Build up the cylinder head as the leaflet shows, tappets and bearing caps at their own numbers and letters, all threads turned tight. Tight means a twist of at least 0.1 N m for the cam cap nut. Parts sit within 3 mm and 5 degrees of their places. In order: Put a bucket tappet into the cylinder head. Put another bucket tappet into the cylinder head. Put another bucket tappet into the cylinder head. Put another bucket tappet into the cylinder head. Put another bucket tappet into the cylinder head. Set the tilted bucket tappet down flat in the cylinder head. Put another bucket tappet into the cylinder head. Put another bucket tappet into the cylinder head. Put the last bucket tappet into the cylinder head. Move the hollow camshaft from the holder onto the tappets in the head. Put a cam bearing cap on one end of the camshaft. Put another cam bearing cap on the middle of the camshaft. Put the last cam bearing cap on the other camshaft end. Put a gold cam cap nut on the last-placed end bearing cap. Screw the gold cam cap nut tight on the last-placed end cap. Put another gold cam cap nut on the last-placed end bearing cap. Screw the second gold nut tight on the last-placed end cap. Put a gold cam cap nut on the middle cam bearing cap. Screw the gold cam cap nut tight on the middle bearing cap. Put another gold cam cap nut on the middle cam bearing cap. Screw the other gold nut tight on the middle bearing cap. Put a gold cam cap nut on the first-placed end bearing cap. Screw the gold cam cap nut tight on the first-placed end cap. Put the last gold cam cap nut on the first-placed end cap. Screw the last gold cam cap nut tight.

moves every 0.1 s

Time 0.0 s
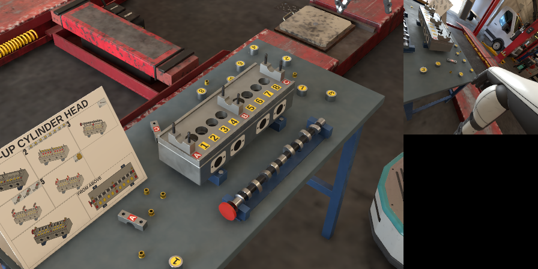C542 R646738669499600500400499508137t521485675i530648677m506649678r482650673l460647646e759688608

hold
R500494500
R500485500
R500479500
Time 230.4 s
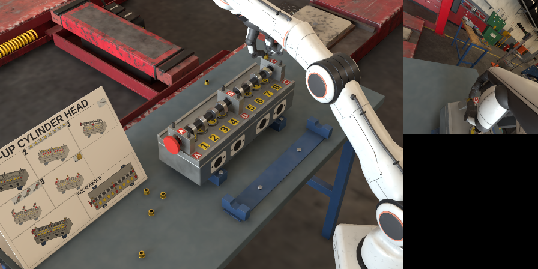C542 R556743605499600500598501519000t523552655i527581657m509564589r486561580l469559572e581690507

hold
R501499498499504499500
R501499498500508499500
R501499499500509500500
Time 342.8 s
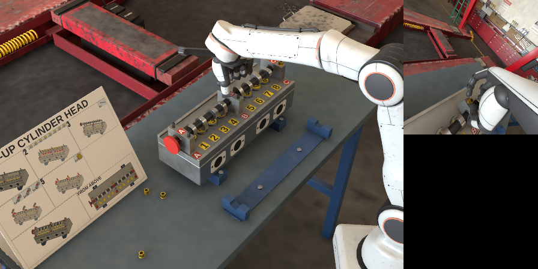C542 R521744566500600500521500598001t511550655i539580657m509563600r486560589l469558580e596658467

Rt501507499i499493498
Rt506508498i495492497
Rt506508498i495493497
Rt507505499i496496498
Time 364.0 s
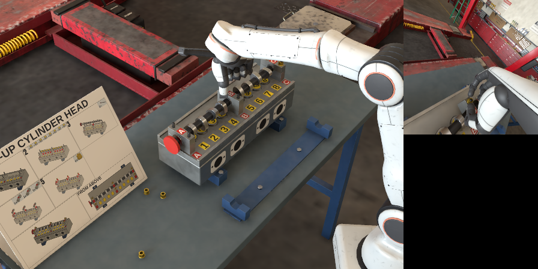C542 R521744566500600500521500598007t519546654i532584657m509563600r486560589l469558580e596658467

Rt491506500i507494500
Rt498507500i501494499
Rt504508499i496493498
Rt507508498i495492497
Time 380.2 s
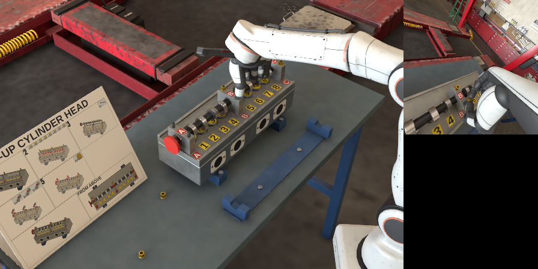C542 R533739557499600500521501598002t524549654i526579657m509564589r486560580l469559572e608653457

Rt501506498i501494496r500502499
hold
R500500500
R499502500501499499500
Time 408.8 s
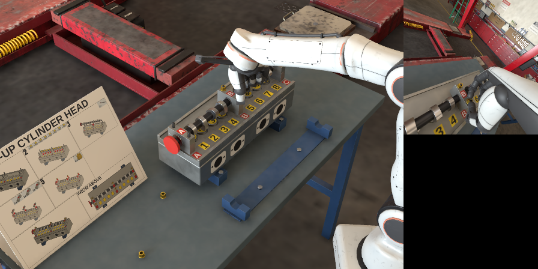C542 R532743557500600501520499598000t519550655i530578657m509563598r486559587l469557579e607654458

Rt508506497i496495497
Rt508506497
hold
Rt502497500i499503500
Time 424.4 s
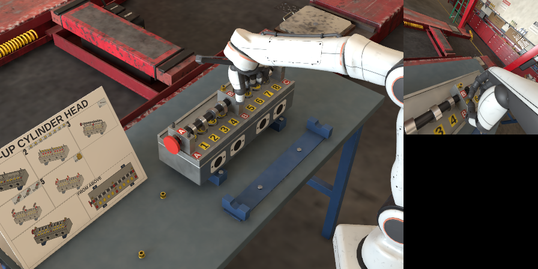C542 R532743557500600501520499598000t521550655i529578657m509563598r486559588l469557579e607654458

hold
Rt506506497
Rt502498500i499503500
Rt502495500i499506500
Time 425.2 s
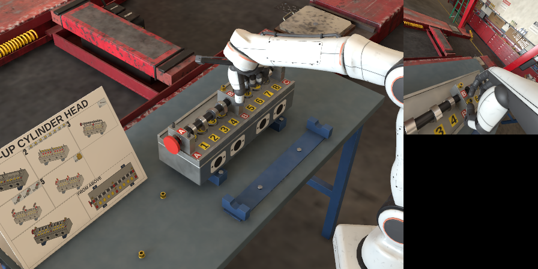C542 R532744557500600500520499598007t521545655i530584657m509563598r486559588l469557579e606654458

Rt489506500i509495500
Rt496506500i503494500
Rt503507499i498493498
Rt507508498i495491497
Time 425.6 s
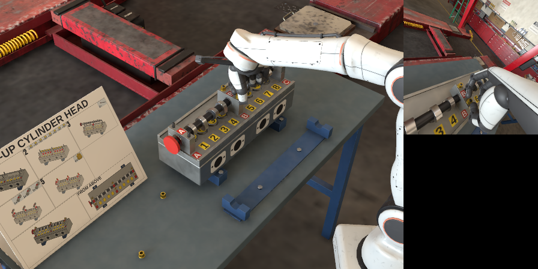C542 R532744557500600500520499598000t513554654i537574655m509563598r486559587l469557579e606654458

Rt507505499
Rt506504499i496496498
Rt507504498i496497497
Rt508504498i496497497
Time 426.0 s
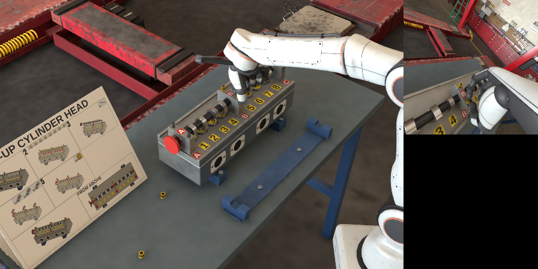C542 R532743557500600501520499598000t515552655i534576656m509563598r486559588l469557579e607654458

Rt508504497i495496496
Rt508504497i495496497
Rt508505497i495495497
Rt508506497i497495497
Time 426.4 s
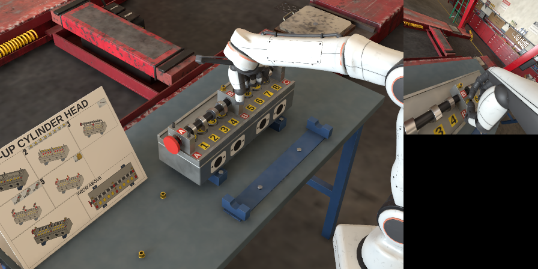C542 R532743557500600501520499598000t521550655i528578657m509563598r486559588l469557579e607654458

Rt507506497
Rt503499500i499502500
Rt502496500i499504500
Rt501494500i499506500
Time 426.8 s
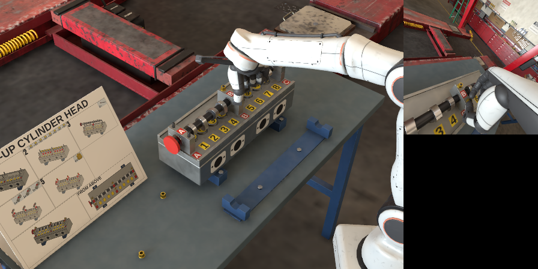C542 R532743557500600500520500598004t526547654i526581656m509563598r486559588l469557579e607654458

Rt498496500i501504500
Rt492499500i507501500
Rt487503500i511497500
Rt488506500i511494500
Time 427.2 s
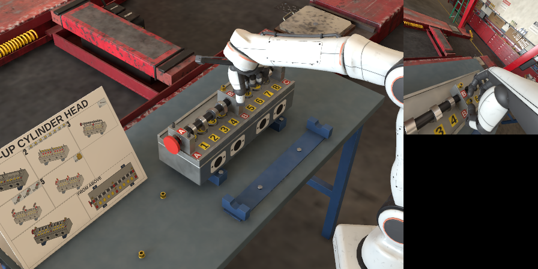C542 R532744557500600500520499598005t515546654i535582657m509563598r486559588l469557579e606654458

Rt493507500i505494499
Rt501507499i500493498
Rt505508499i495492498
Rt507508498i495492497
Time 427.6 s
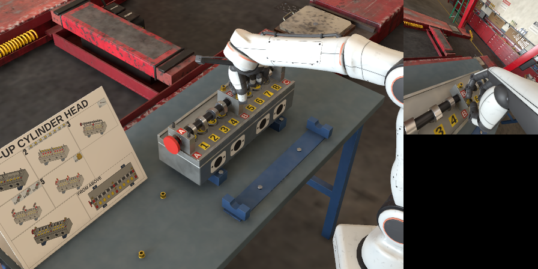C542 R532744557500600500520499598000t513554654i536574655m509563598r486559588l469557579e606654458

Rt506504499i496496498
Rt507504498
Rt508503498i496497497
Rt508504498i496496497
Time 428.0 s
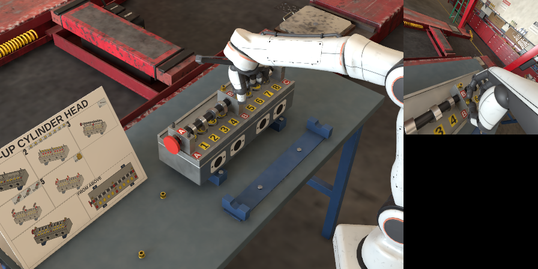C542 R532743557500600501520499598000t516552655i534576656m509563598r486559588l469557579e607654458

Rt508504497i495496497
Rt508505497i495496497
Rt508505497
Rt507506497
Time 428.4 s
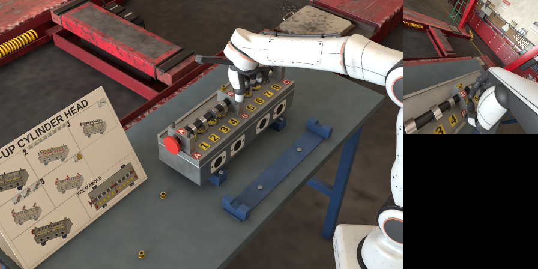C542 R532743557500600501520499598000t523550654i527578657m509563598r486559588l469557579e607653458

Rt506506498i500495497
Rt503497500i499503499
Rt502494500i498506499
Rt500494500
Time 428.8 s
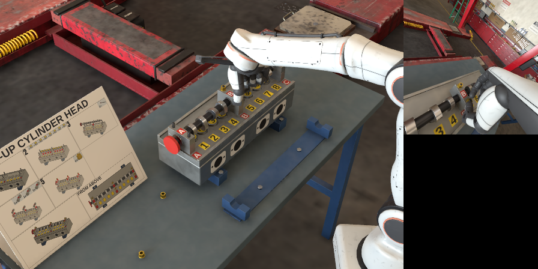C542 R532744557500600500520500598006t526546654i526582656m509563598r486559588l469557579e607654458

Rt494497500i504503500
Rt489502500i510498500
Rt487505500i512495500
Rt491507500i508494500
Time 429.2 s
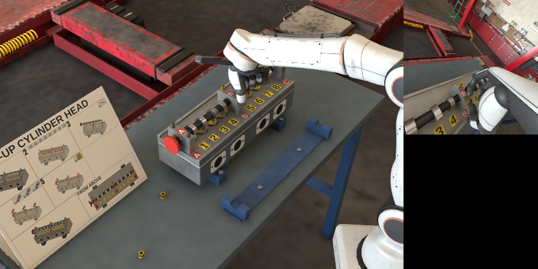C542 R532744557500600500520499598002t513548654i538580656m509563598r486559588l469557579e606654458

Rt498507500i502494500
Rt504508499i497493498
Rt506508498i494492497
Rt506505499
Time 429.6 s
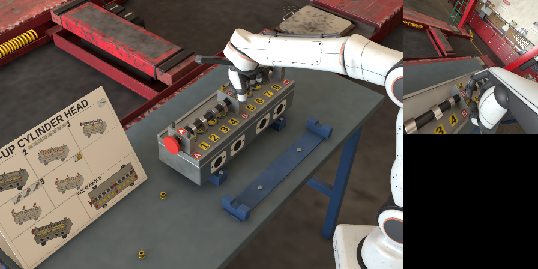C542 R532743557500600501520499598000t513554655i536574656m509563598r486559588l469557579e607654458

R500500500
Rt507504498i496496498
Rt508504497i496496497
Rt509504497i495496497
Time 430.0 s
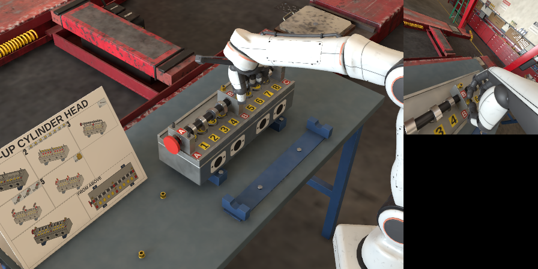C542 R532743557500600501520499598000t515552655i533576657m509563598r486559588l469557579e606654458

Rt510505497i496496497
Rt510505497i496496497
Rt510506497
hold
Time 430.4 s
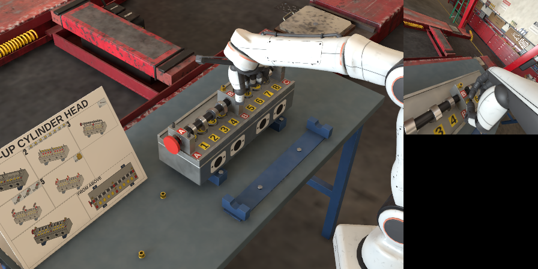C542 R532743557500600501520499598000t522550655i527578657m509563598r486559588l469557579e607654458

Rt505505497
Rt504501498i499500498
Rt503495500i498505499
Rt503495501i499506500
Ri499504501
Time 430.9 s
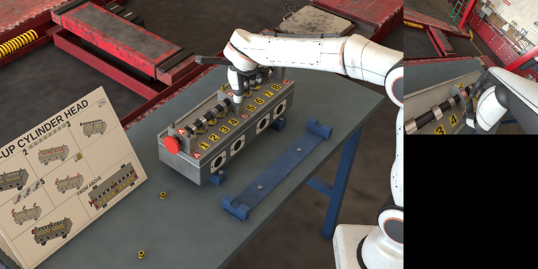C542 R532744557500600500520500598006t526546654i526583656m509563598r486559588l469557579e606654458

Rt499498500
hold
Ri501500500
Rt500501500i500501500m500500501
Rt499502500i499503500m499498505r500498505l501499503
Rm499498506r500497505l501499506
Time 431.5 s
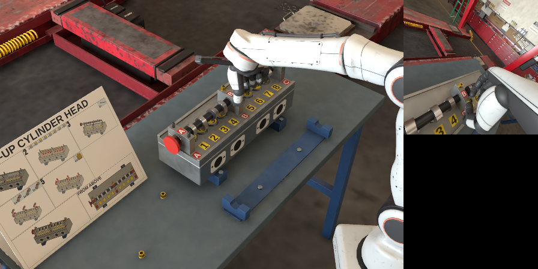C542 R532744557500600501520499598007t525545654i525586656m509561602r486558591l470556581e606654458

Rt500503500i500499500m500500505r500499505
R500498498499503501500i500497499m500501501r499500501l500500502
R499496498499506501500i500499500m500501501r499500501
R499497498500511501500t500501500i500499500
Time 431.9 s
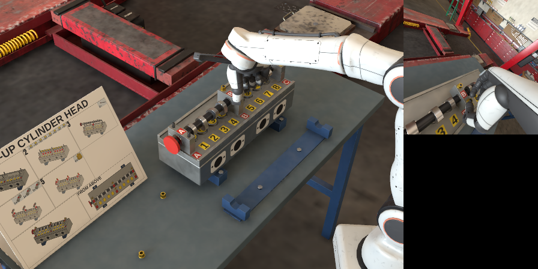C542 R532743556499600500527501596005t525548654i525586656m509562605r486557593l470556584e606654459

R500499499500514500500i500500501
R500499499500516500500
R501500499500516499500
R501500499500516499500i500500499
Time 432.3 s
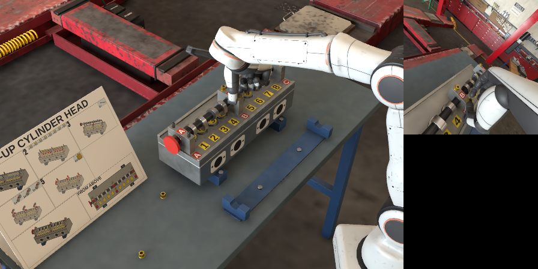C542 R532743556499600500549500587004t525548654i525586657m509562605r486557594l469556584e601655462

R500500500500516500500
R500501500499513500500
R501502499499510499500
R501502499500505499500
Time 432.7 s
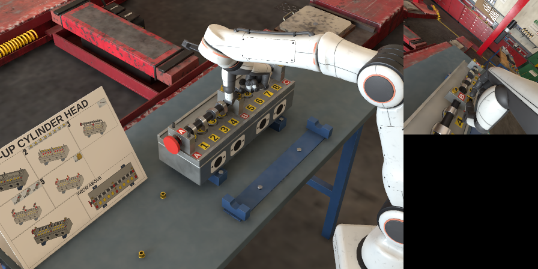C542 R532743556499600500564501577005t525548654i525586656m509562605r486557594l469556584e595658465

hold
R501499500500500500500
hold
Rt500502500i500497500
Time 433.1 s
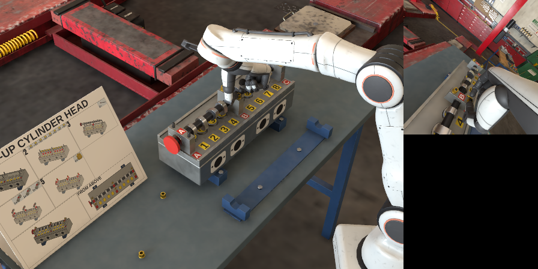C542 R532744556499600500564500577004t525548654i525586656m509562605r486557594l469556584e595658466

Rt499504500i500495500
R500500499t500504500
Rt500499500i501495500
Rt500499500i500499500
Rt501504498i501495497m500500498r500501498l501500499
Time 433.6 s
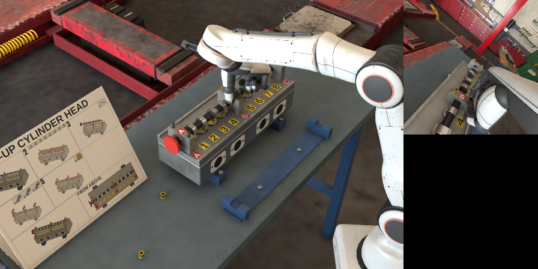C542 R532744556499600500564500577000t524550654i526582657m509562605r486557594l469556584e595658466

Rt501511495i502490494m500500495r500500496l501500496
Rt502515493i503486492r500500496
Rm500500495r500500496l501501496
Ri502486493m500500496r500501496l501501496
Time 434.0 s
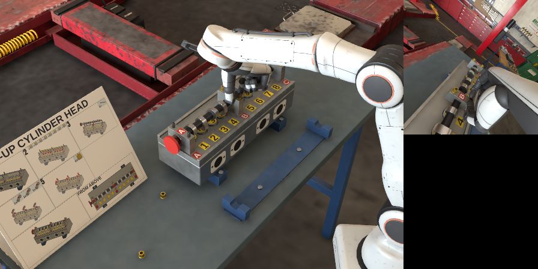C542 R532744556499600500564501577000t525552654i527580656m509562600r486557589l470556581e595658466

Rm500500496r500501496
Rm500500496r500501496l500501497
Rt502515493m500500496r500501496l500501497
Rm500500496r500501496l500501497
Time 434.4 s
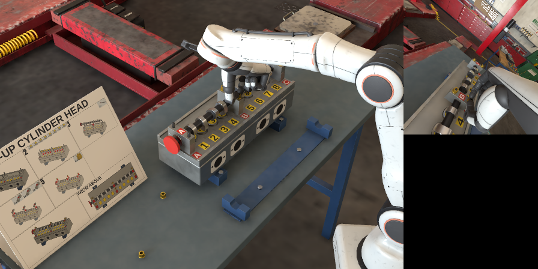C542 R532744556499600500564501577000t524552654i526580656m509562594r486558584l469558576e595658466

Rm500501496l500501497
R501500499500503500500r500502498
R501500499500508500500m500502498
R501500499500511500500
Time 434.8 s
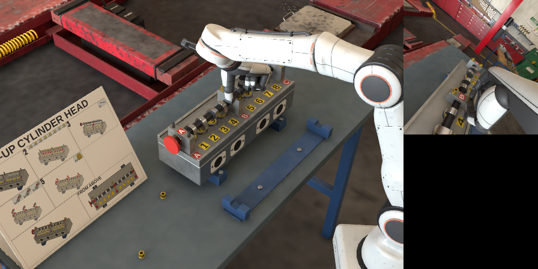C542 R532744556499600500568501573000t524552654i526580656m509563590r486559580l469559573e594659467

R501500499500513500500r499502499
R501500499500513500500
R501500499500513500500
R501500498500513500500
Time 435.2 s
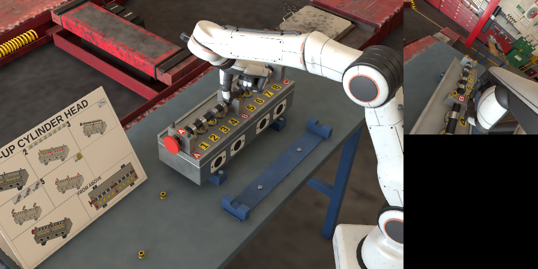C542 R531744556499600500581501559000t523552654i526580656m509564589r486561580l469559573e589661470

R501500498500513500500
R501500498499513500500
R501500498499513500500
R501500499500514500500
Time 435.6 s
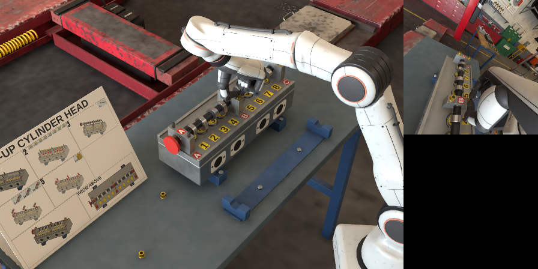C542 R531744556499600500590501543000t523552654i526581657m509564589r486561580l469559573e585664474

R501500499500514500500
R500500499500513500500
R501500499499513500500
R501500499499510500500
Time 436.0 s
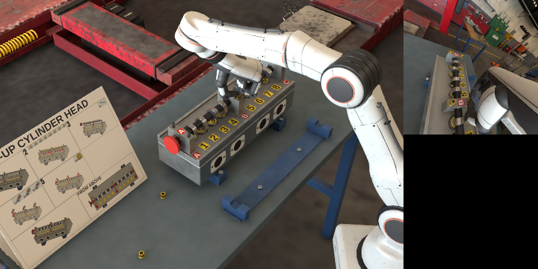C542 R531743556499600500597501524000t522552654i526581657m509564589r486561580l469559573e581668478

R501500499500505500500
Rt506515492l500500499
hold
hold
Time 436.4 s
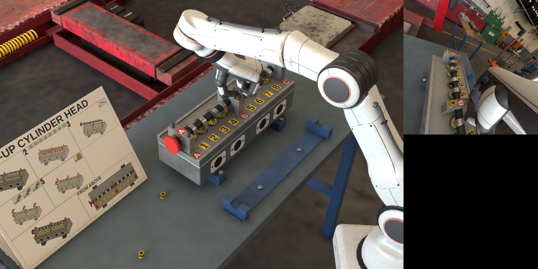C542 R531743555499600500598500520000t522552654i526581657m509564589r486561580l468559572e580669479

R501500500500505500500
R500500500500509500500
R500500500500507500500
hold
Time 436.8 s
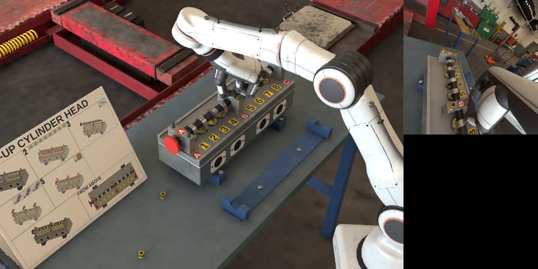C542 R531743555500600501599500511000t522552654i526581657m509564589r486561580l468559572e578671481

hold
R501499499
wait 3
Rt505513493i502488494
Rt502506498i501495498
Rt500499500i500501500
hold
Rt500498500i500502500
Rt500497500i499502500
Rt500497500i499503500
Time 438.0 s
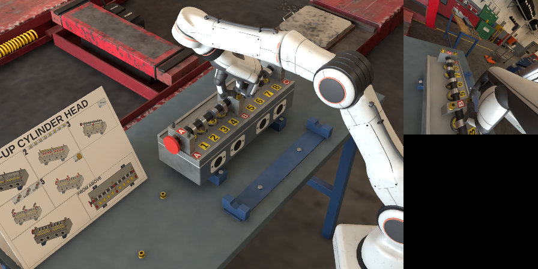C542 R531743555500600500599500511004t522549654i525583657m509564589r486561580l468559572e578671481

hold
Rt501499500i500502500m500499505r500498503l501498503
Rt502500500m500498510r501496505l500498505
Rm500497511r501496506l501496506
Rm500500504r500499508l501499507
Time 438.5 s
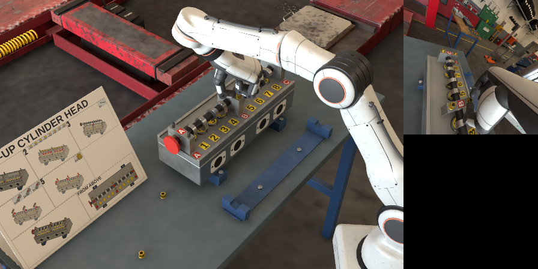C542 R531743555500600500599500511005t523548654i525586657m509562597r486558584l468557576e578671481

Rm500500503r499500506
Rm500500503r499501505l501501504
Rm500499505r500500503
Rm500500503r500500503l501500502
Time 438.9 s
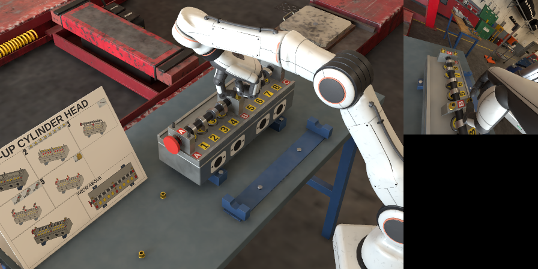C542 R531743555500600500599500511005t524548654i525586657m509561603r486558592l470556583e578671481

R501499500500498500500m500501502l500499502
R501499501500494500500
R501499501500489501500
R501499500500484501500l501500500
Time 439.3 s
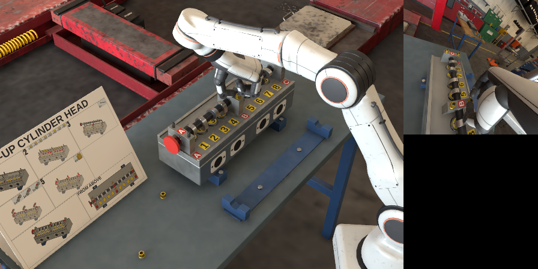C542 R531744556499600500598501520005t524548654i525586657m509562605r486557594l469555585e580669479

R501498499500482500500
R501498499500481500500
R501498500500481500500
R501499499501481500500
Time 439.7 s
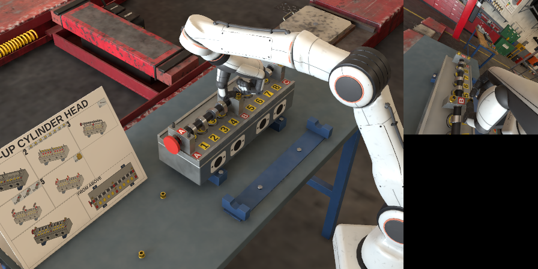C542 R531743556500600499589501547005t524548654i525586657m509562605r486557594l470555585e585664474

R501499499501481501500
R501499499500481501500
R501499499500485500500
R501501499501489500500
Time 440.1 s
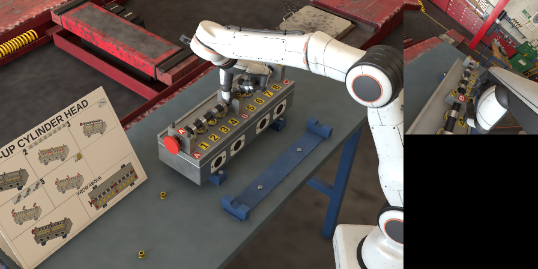C542 R531743556500600499573501568005t524548654i525586657m509562605r486557594l470555585e591660468

R500501499501494501500
hold
hold
hold
R501499500500500500500t500504500i500495500
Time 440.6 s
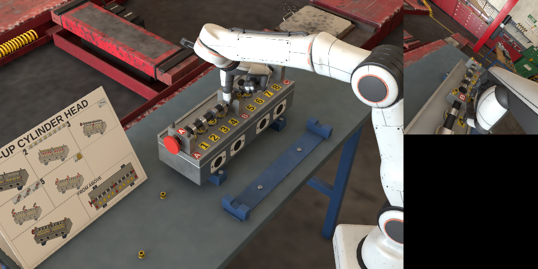C542 R531744556499600500569501572005t524548654i525586657m509562605r486557594l470555585e593659467

hold
Rt501504501i501495500
Rt500498500
Rt501503498i501495497m499500499r500500499l500500499
R501500500t501509495i501490494m500500496r500500496l501500496
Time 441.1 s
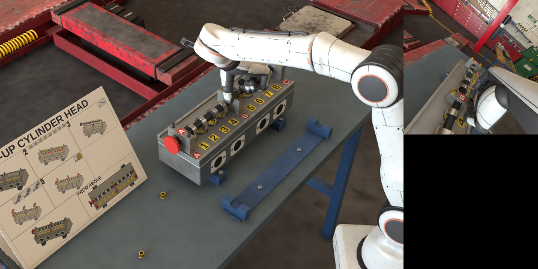C542 R531744556499600500569501572000t524550654i526581657m509562605r486557594l470555585e593659467

Rt502515493i502486492m500500495
Rm500500495r500500496l501501496
Rt502516493i503486493m500500496r500500496l501501496
Rm500500496r500500496
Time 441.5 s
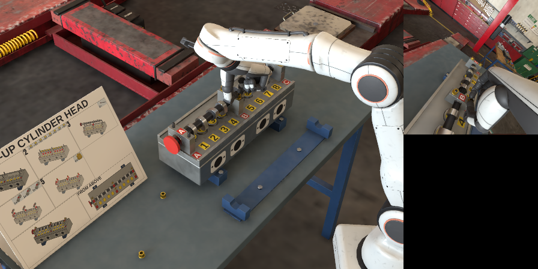C542 R531744556499600500569501572000t524551654i526580656m509562598r486557588l470556579e593659467

Rm500500496r500501496l500501497
Rm500500496r500501496l500501497
Rm500500496r500501496l500501497
R501500500500502500500m500500496r500501496l500501497
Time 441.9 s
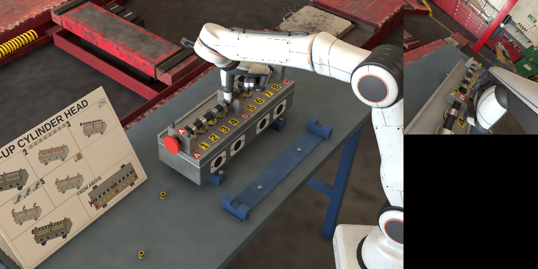C542 R531744556499600500569501572000t524551654i527580657m509562593r486558583l470557575e593659467

R501500499500507500500
R501500499500512500500m500502498r499502498l500501498
R501500499500513500500
R501500499500514500500
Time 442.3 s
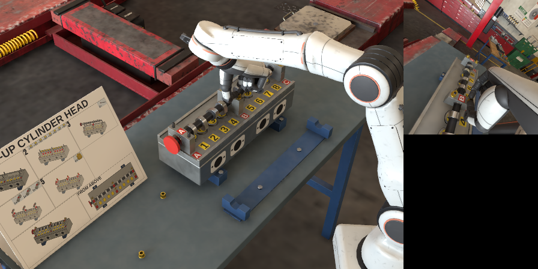C542 R531744556499600500578501563000t524551654i527580656m509563590r486559580l469559572e590661470

R501500499500514500500t503515492m500500499r500502499
R501500499500514499500
R501500499499514500500
R501500499499514500500
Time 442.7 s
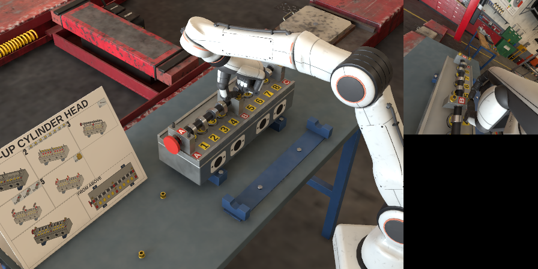C542 R531744556499600501589500546000t522552654i527580657m509564589r486561579l469559572e585665474

R501500498500514500500
R501500498500512500500
Rt506515493
hold
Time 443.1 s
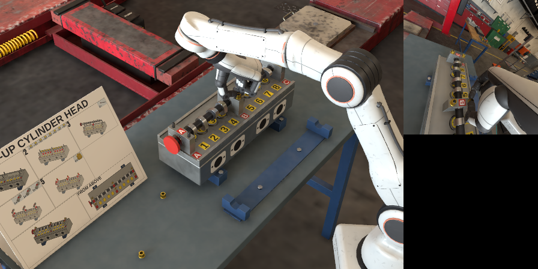C542 R531744556499600500596501529000t521552654i527580657m509564589r486561579l469559572e581668477

R502501498500501500500
hold
hold
R502501497499505500500t508515493
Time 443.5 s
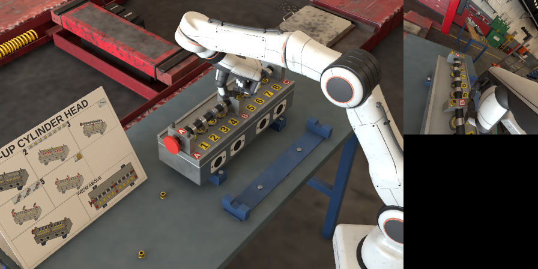C542 R531744556499600501596500528000t521552654i527580657m509564589r486561579l469559572e581668477

R502501497499509500500
R501501498500507500500
hold
hold
